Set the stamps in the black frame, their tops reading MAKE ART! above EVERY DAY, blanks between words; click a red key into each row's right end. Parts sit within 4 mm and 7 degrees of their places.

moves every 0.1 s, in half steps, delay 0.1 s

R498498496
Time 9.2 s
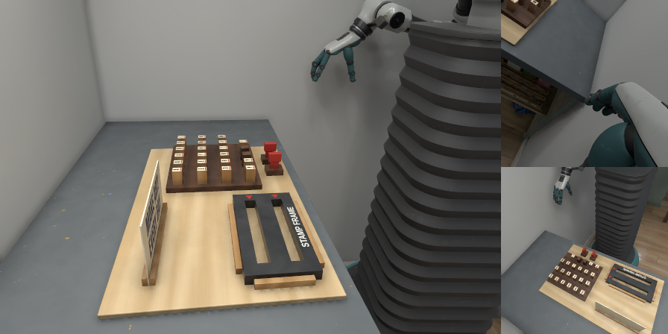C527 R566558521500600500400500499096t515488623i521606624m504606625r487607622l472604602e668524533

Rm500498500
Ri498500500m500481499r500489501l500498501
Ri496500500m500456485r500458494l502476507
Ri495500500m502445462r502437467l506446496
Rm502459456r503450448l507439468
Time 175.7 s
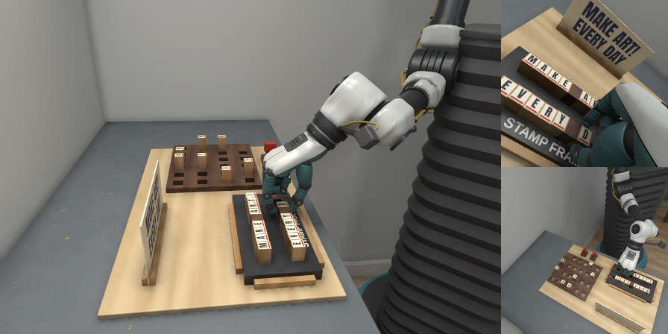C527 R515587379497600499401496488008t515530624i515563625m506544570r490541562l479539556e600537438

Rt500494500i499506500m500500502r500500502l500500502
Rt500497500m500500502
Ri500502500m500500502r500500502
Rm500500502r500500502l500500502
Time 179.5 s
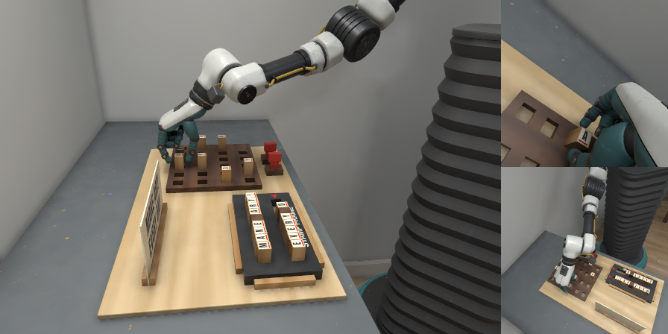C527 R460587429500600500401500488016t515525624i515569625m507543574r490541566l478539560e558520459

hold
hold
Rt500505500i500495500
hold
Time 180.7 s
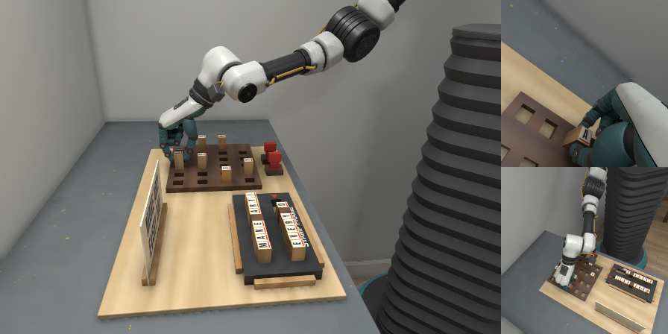C527 R460585429500600500401500488006t515531624i516562625m507544571r490541563l479539557e559520459

R504442501i501490497m500500497l500500498
R511442495m500500497r500500497l500500498
R518452488
R534468474m500500497r500501497l500501498
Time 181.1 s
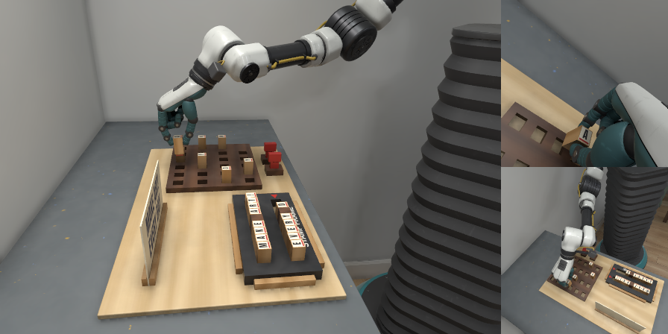C527 R461575428500600500401500488006t515531624i516561625m507544567r491540559l479539554e559520465

R550482461
R566490448m500500497r499501498l500501498
R575494441
R579496439
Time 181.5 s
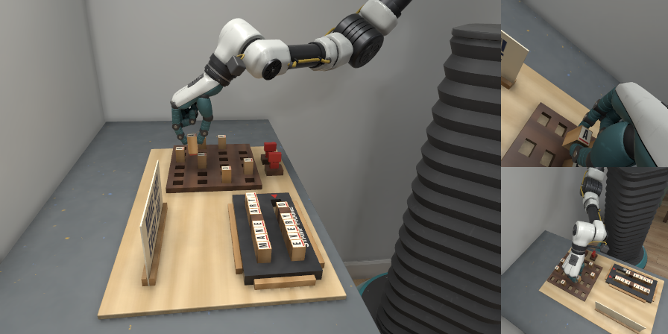C527 R471572420500600500401500488006t515531624i516561625m507544564r490541557l479540552e564525466

R579498439m500501499r500502499l500501499
R577498441
R577498441
R579498439
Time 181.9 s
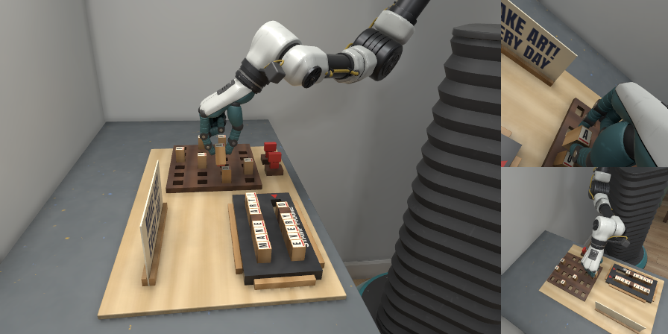C527 R487572407499600500401499488006t515531624i516561625m507545563r490543556l478541551e574531461

R578498436
R577496438
R575498441
R567504449
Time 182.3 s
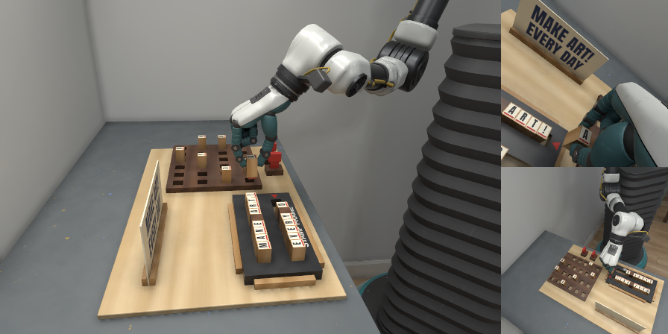C527 R503572394500600500401500488007t515531624i516561625m507545563r490543556l478541551e586536451

R554512459
R539524470
R525532480
R514532490
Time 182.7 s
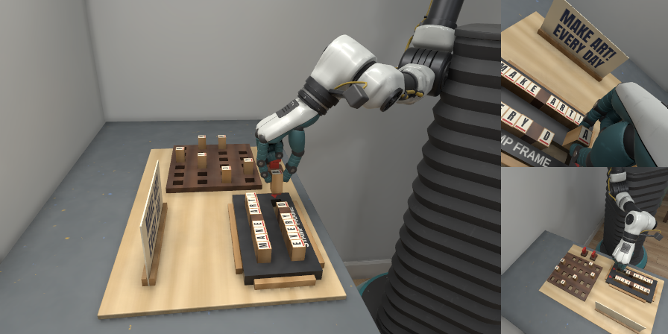C527 R513576386500600500401500488007t515531624i516561625m507545563r490543556l478541551e596537443

R509526494
R507514497
hold
hold
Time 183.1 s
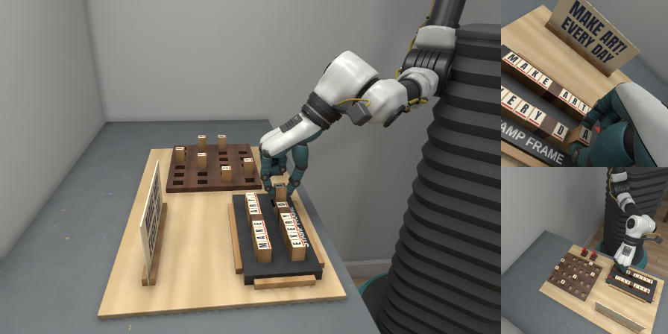C527 R514581385500600500401500488007t515531624i516561625m507545563r490543556l478541551e598537442

hold
R503502499499502504500
R504508498499504509500
R507514497
R504516498501500503500
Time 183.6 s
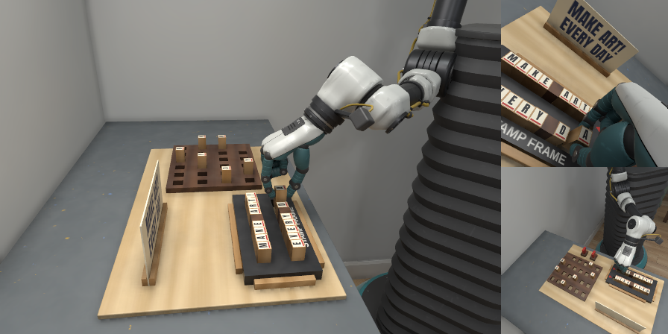C527 R515582385496600500401496489007t515531624i516561625m507545563r490543556l478541551e599538442

R503518499
R500516500
R501512498
R502504497
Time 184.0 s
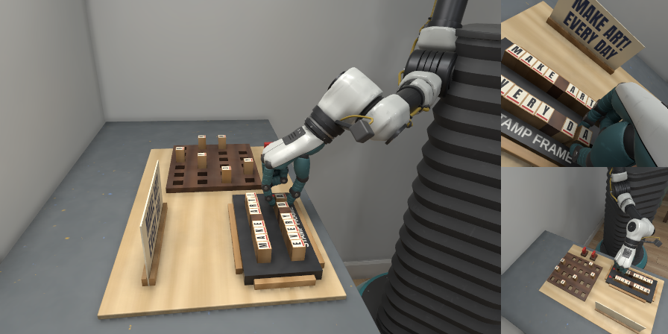C527 R515586385496600500401496489007t515531624i516561625m507545563r490543556l478541551e600538442

R503500495
R503498495
hold
hold
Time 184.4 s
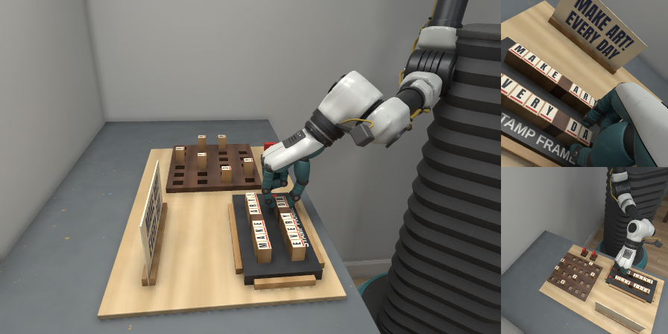C527 R515587384496600500401496489007t515531624i516561625m507545563r490543556l478541551e600538442

hold
Rt501505499i501495499
Rt499500500i500499500
Rt500498500i500502500
Rt500496500i500504500
Rt501496500i500505500
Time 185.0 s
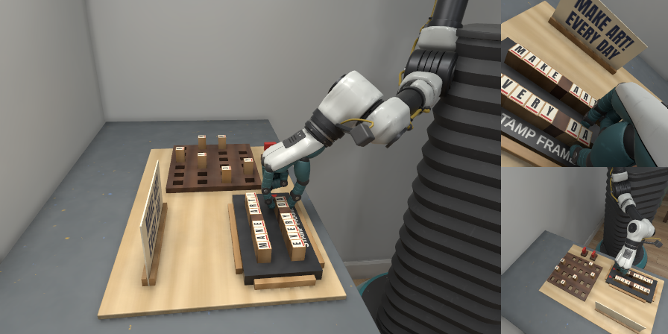C527 R515587384496600500401496489009t515529624i516563625m507545563r490543556l478541551e600538442

Rt500497500m500500501r500499501l500500501
Rt500498500m500499505r500498504l500499503
Ri500501500m500498507r500499503l501497504
R502492501t500499500i499501500m499498507r500499506l501498505
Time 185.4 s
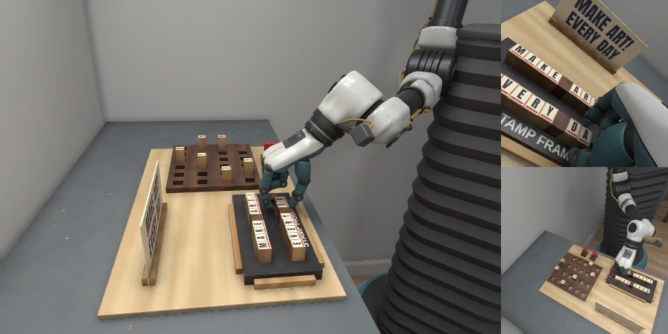C527 R515587384496600500401496489015t515526624i516568626m507544566r490542558l478541553e600538442

R502480501m499500506
R502468501
R499458504m500500502r500500502l500500502
R496460517m500501502r500500502
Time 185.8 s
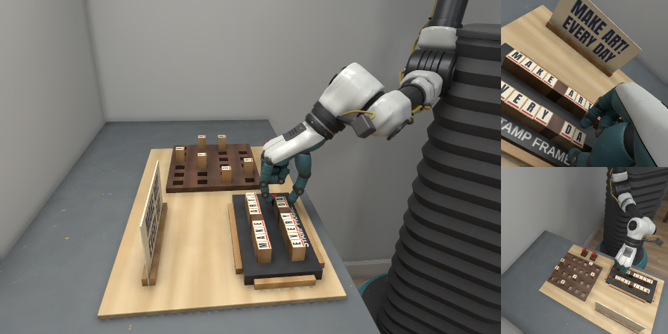C527 R515583384496600500401496489015t515525624i515569626m506543573r490541563l479539557e600538442

R490472534l500500502
R481484554501500498500r500500502
R473492573r500499501
R468496584499500497500r500499501
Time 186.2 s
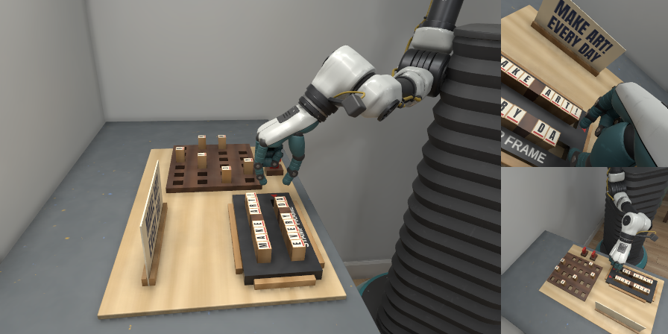C527 R512578392497600500401497489016t515525624i515569626m506544574r490541565l478539559e598538447

R469496587499498497500
R469496587499498497500
R469496587
R473498578501500498500
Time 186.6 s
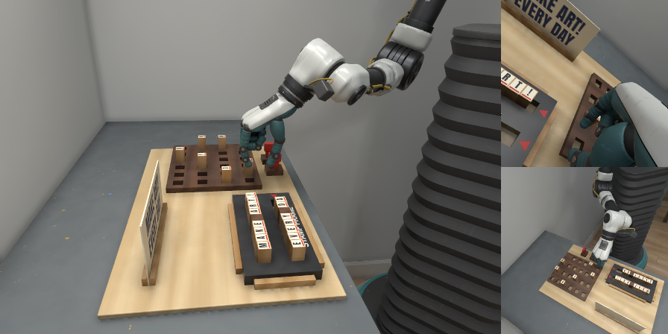C527 R505578411499600500401499488016t515525624i515569626m506544574r490540566l478539559e591538465

R477500564501500498500
R485502545
R490504527
R497504512
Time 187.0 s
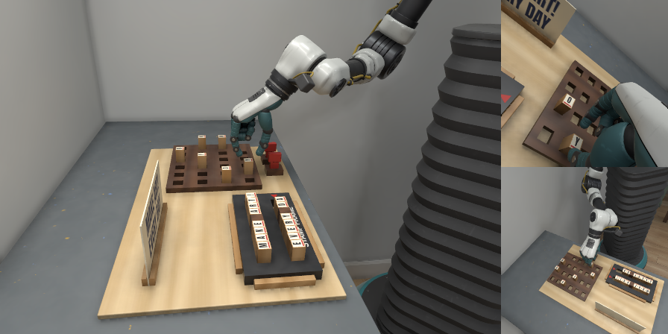C527 R500579423500600500401500488016t515525624i515569626m506544574r490540566l478539559e585534480

hold
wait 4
R500498500
hold
hold
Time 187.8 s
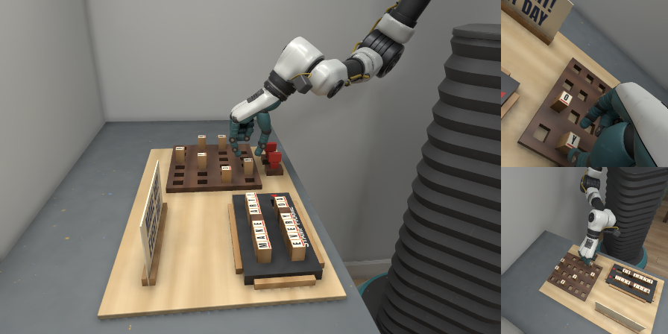C527 R500580425499600500401500488016t515525624i515569626m506544574r490540566l478539559e584534482

hold
R501506498
R501514498
R501522498
R500526500
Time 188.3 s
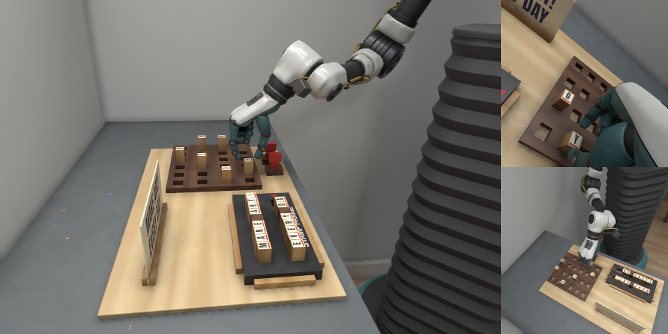C527 R500582425500600500401500488016t515525624i515569626m506544574r490540566l478539559e585534482

R502522501
R503514499500500500500
R501506498
R501500498
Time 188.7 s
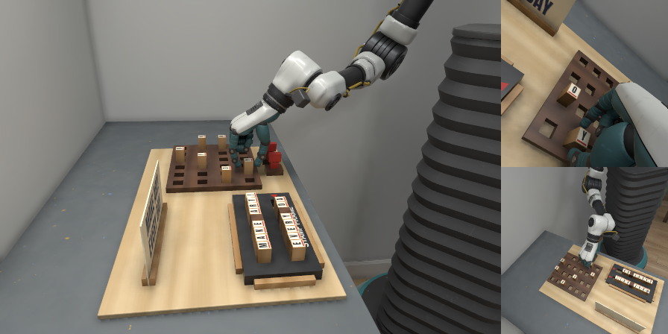C527 R500587425500600500401500488016t515525624i515569626m506544574r490540566l478539559e586535480

hold
hold
Rt500504500i500494500
hold
Rt500504500i500494500
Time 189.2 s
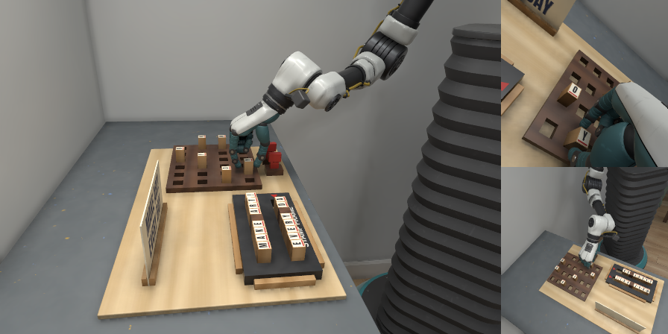C527 R500587425500600500401500488013t515527624i515566626m506544574r490540566l478539559e586535480

Rt500504500
Rt500501500i500496499
Rt500505499i501492498m500500498r500500499l501500499
Rt501510497i502488496m500500497r500500497l501500497
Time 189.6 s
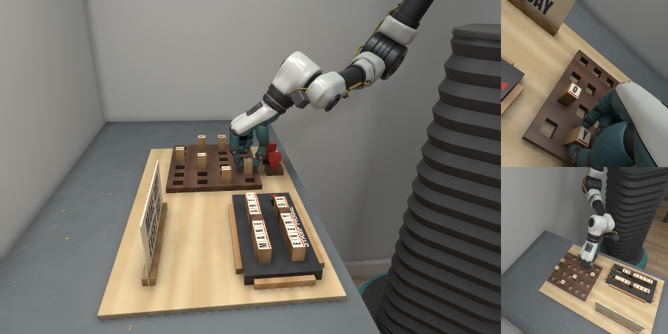C527 R500587425500600500401500488008t515529624i515562626m506544574r490540566l478539559e586535480

Rt501511497m500500497
R501490498t501512497m500500497r500500497l501500497
R501478498m500500497r500500497l501501498
R501462498m500500497r500500497l500501498
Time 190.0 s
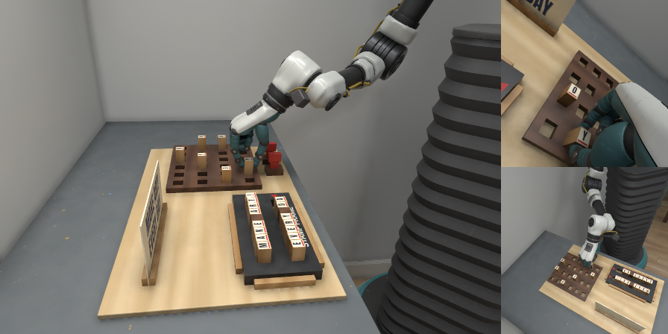C527 R500586425500600500401500488007t515530624i516560625m506544570r490540562l479539556e586535480

R501448498m500500497r500500497l500500498
R503442495t501510497m500500497r500500497l500500498
R508448488
R512460474i501491497m500500497r500501498l500501498
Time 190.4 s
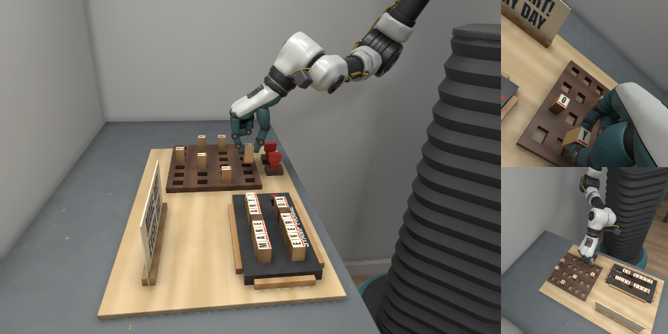C527 R500576424500600500401500488007t515530624i516560625m506544567r491540559l479540553e584533483

R518476454m500500497
R527488434t501511497i501490497l500501499
R533494421i502489497m500501498r499501499l500501499
R536496413
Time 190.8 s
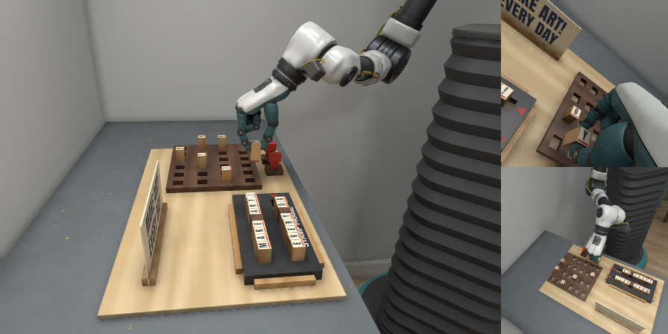C527 R504572414500600500401500488007t515531624i515561625m506544564r491541557l479541551e586536474

R537498414r499501499
R534502419t501510497i501490497r500502499
R530508433t501509498i501491497
R521518449t501508498i501492498
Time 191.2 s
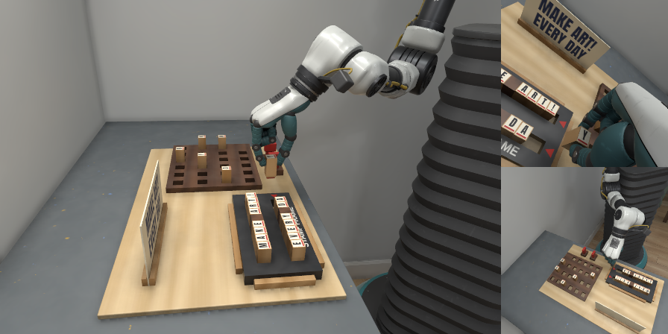C527 R511572396500600500401500488007t515530624i516561625m506545563r490542556l478541551e594539454

R517528468
R510532481t501507498i501493498
R507530490i501493498m500500501l500500501
R503520495t501506499i501494498m500499502r500500501
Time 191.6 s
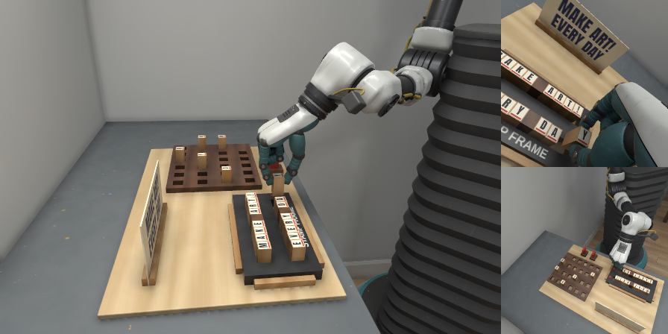C527 R514579390500600500401500488008t515530624i516561626m506545563r490543556l478541551e597538447

R504508498t501505499i501495499r500499502l500500502
Rm500499502
Rt501507498i501494498
Rt500505499i500494498
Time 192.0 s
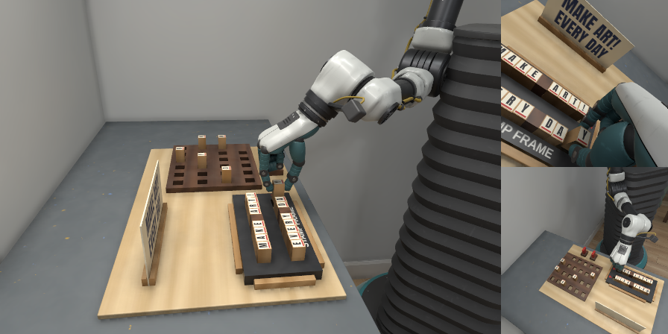C527 R514581390500600500401500488007t516530624i516561626m506544565r490542558l478541552e598538446

Rt500504499i500496499m500500501r500500501l501499501
Rt501507498i501493498
R503500499501500503500l501500500
R504504498499502504500i501492498m500501499r500500499
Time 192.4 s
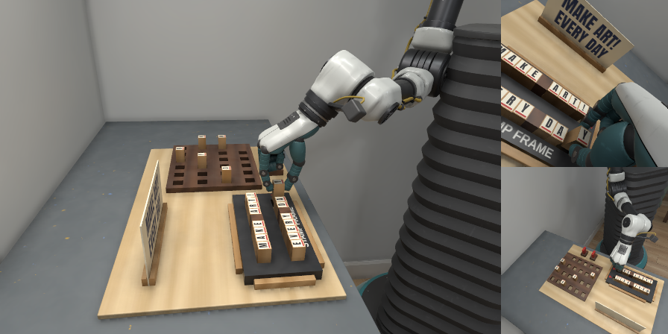C527 R514581390500600500401500488007t516530624i516561626m507544566r490542559l479540553e598538446

R504510498l500501499
R501516498t500508498i501491497r500501498
R500518500m500500499l500500499
R501516498t500507499i501492498
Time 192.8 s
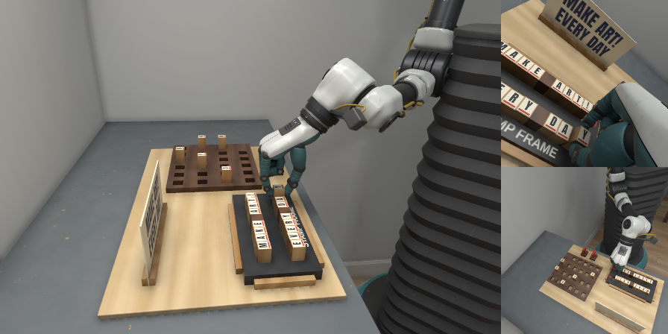C527 R514584389498600500401498489007t516530624i515561625m507545565r490543557l478541552e599539446

R502510497t500508498
R503504495t501510498i502491498
R503500495t500508498i501492498m500500499
Rt501506499i501494498m499500500
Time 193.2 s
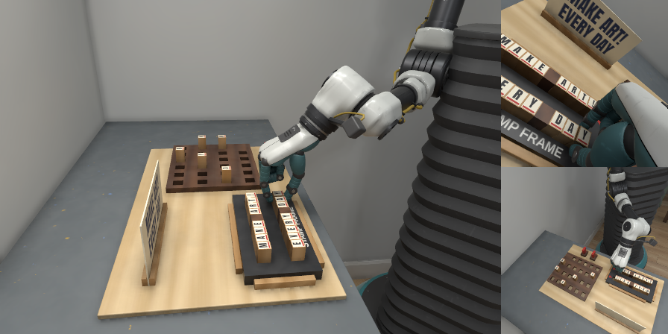C527 R514587389498600500401498489007t515531624i516561626m507545564r490543557l478541552e599538446

R501498498t500504499i500495498m500500502r500499501l500500501
Rt500503499i500496499m500499503r500499502l500499502
Rt500503499i500497499m500499504r500499503l501499503
Rm500500504r500499503l501499503
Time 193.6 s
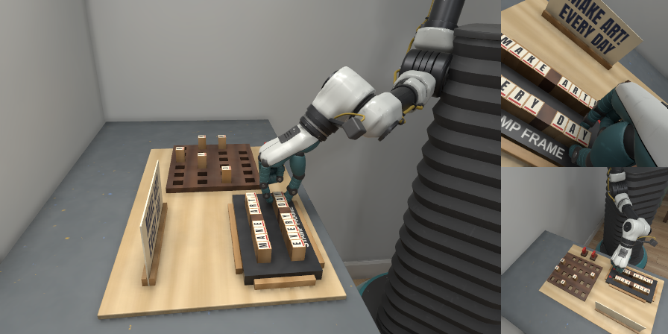C527 R514587388498600500401498489008t515530624i515561626m507544566r490542558l478541553e599538446

Rm500500503
Rt501506499i501494499m500500501
Rt501509498i501492498m500500499r499500499l500501499
Rm500500497r499501498l500501498
Rt501507498i501493498r500501497
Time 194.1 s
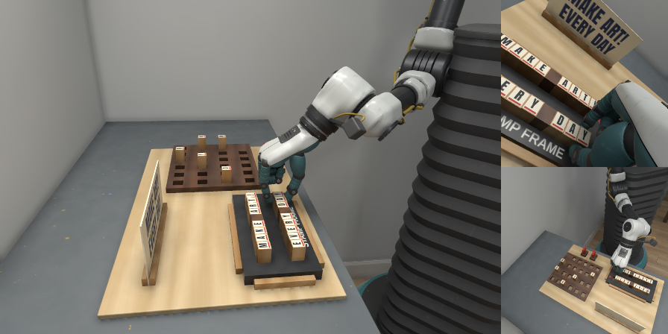C527 R514587388498600500401498489007t515530624i515561626m507544569r490541561l479540555e599538446

Rt501505499i501495499m500501498
Rt501504499i501496499m500501500r500499500
Rt500503499i500497499m500500502r500499502l500499501
Rt500502500i500498500m500499501r500500501l500500501
Rt500501500i500499500m500500499r500501499l500501500
Rt500498500i500502500l500501499
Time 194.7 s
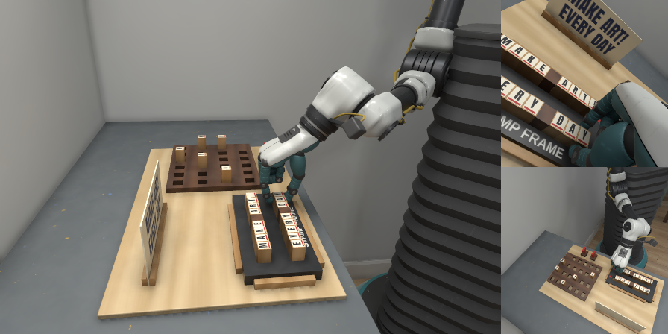C527 R514587388498600500401498489008t515529624i515561626m507544567r490541560l478540554e599538446

Rt500496500i500504500
R502498501t500494499i499509499m500500502r500499502l500499501
Rt500496500i500507499r500498503l501498503
Rt500499500i500504499r500498504l500500503
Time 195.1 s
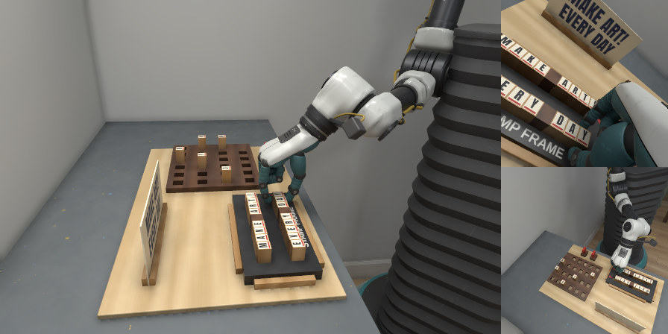C527 R514587388498600500401498489014t515526624i515566626m507544566r490542559l478541554e599538446

R503496499m500500502r500498503l500500503
R503490499i500499500m499500505r500500502l500500502
R503480499m499500505r500500502
R503464502m500500502r500500502l501500501
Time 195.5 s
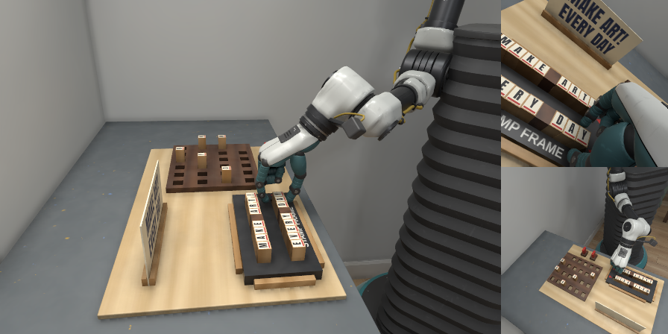C527 R514586389498600500401498489017t515524624i515570625m506544570r490539563l478540557e599538446

R501450506m500500502r500500502
R502454518l500500501
R501468534r500501501l500499501
R504484555501500498500m500500501
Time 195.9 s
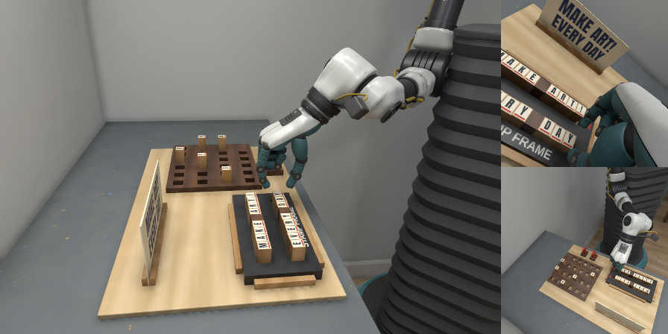C527 R514578390498600500401498489017t515525624i515569625m506544573r490540565l479540558e599539447

R503492576
R504496589
R503496593501498498500
R503496590
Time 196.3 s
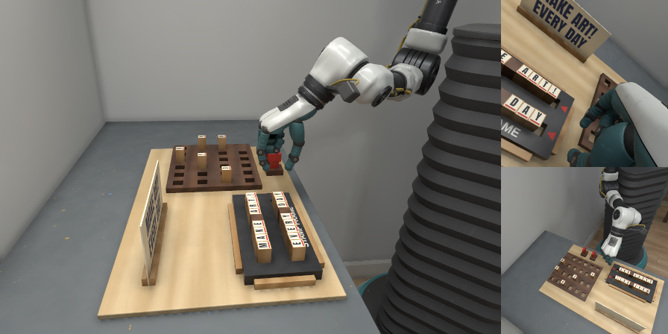C527 R514577405498600500401498489016t515525624i515569625m506544574r490540566l479539559e598540462

R503498590
R504498582
R502500569
R502502547499500497500
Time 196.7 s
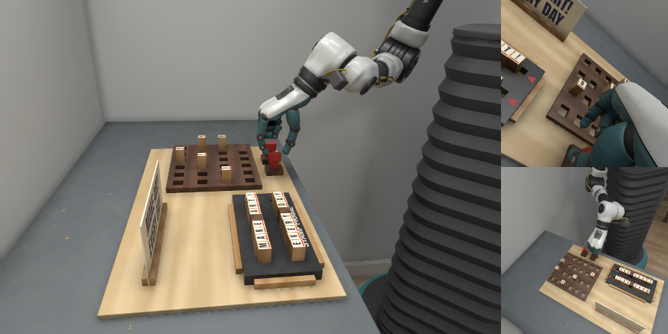C527 R515577424499600500401499488016t515525624i515569625m506544574r490540566l479539559e595537484

R501502527
R502500511500500500500
hold
R501500498
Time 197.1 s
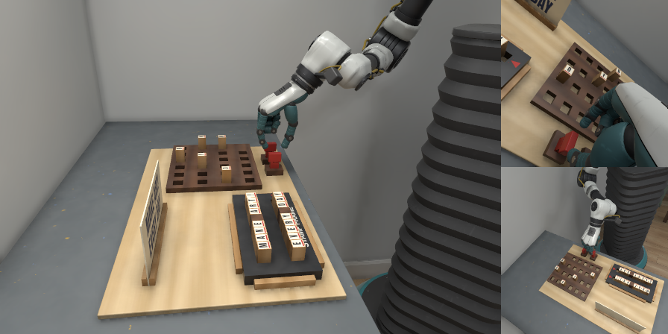C527 R515577431500600500401500488016t515525624i515569625m506544574r490540566l479539559e593533495

hold
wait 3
R499496497
hold
hold
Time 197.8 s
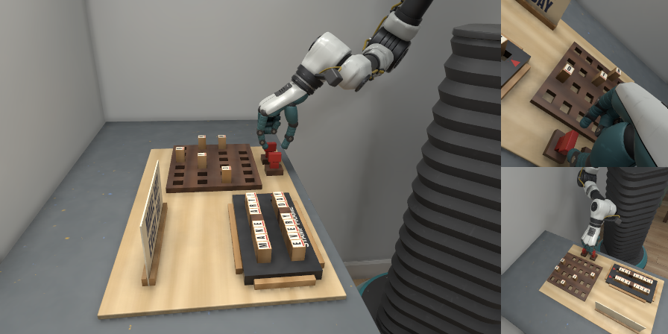C527 R515578431500600500401500488016t515525624i515569625m506544574r490540566l479539559e593533494

hold
R501500498t500494500i500505500
R501504498
R502510497
R502512497
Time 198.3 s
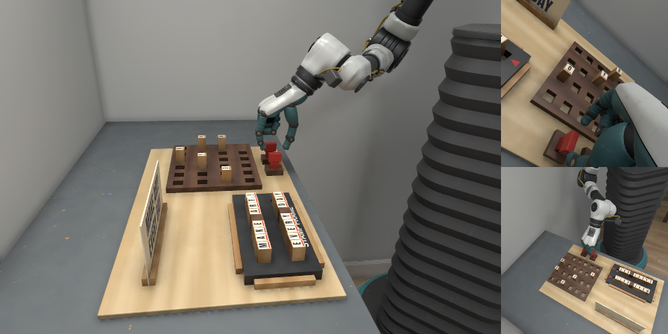C527 R515578431500600500401500488024t515520624i516573625m506544574r490540566l479539559e594533494

R501518498
R501520498
R501518498
R503512499
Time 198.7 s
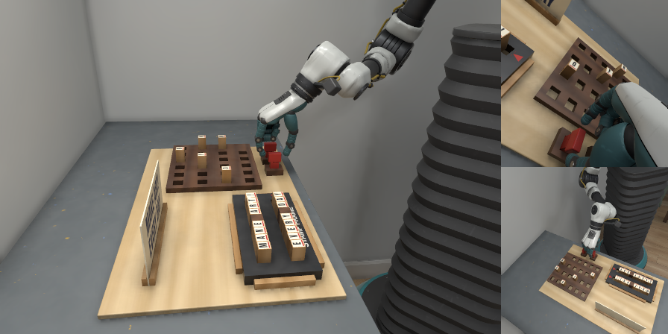C527 R515583431500600500401500488025t515519624i516574625m506544574r490540566l479539559e595534493

R501504498
hold
R501498498
hold
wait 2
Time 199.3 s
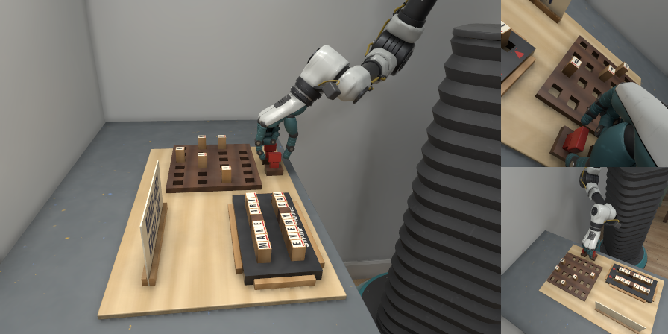C527 R515584431500600500401500488025t515519624i516574625m506544574r490540566l479539559e596534492

Rt500505500i500496500
hold
Rt500505500
Rt500504500i500496500
Rt500504500
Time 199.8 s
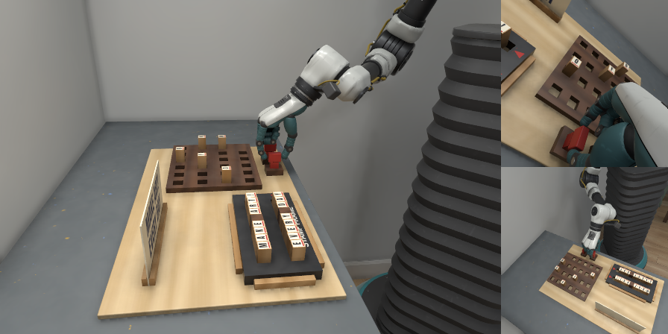C527 R515584431500600500401500488018t515524624i516570625m506544574r490540566l479539559e596534492

Rt500499500i499500500
Rt500504499i500496499m500500499r500500499
Rt501509498i501492498m500500497r500500497l501500498
Rt500512498i501489498
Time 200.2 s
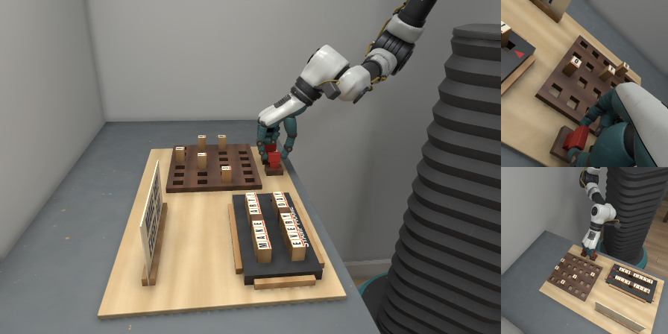C527 R515584431500600500401500488015t515526624i515568625m506544574r490540565l479539559e596534492

Rm500500497r500500497l501500497
R501490498t501510498i501490498m500500497r500500497
R501478498m500500497l501500498
R501462498i501491498m500500497r500500497l500500498
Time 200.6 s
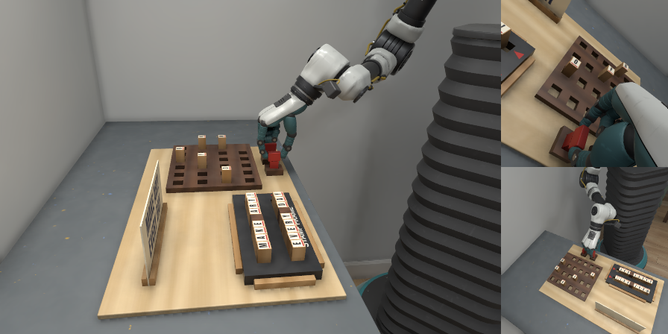C527 R515583431500600500401500488013t515527624i515567625m506544569r490540562l479539556e596534492

R501448498t501509498m500500497l500500498
R500442493t501508498i501492498m500500497r500500497l500500498
R500448486m500500497l500501498
R499460468i501493498m500500497r499501498l500501498
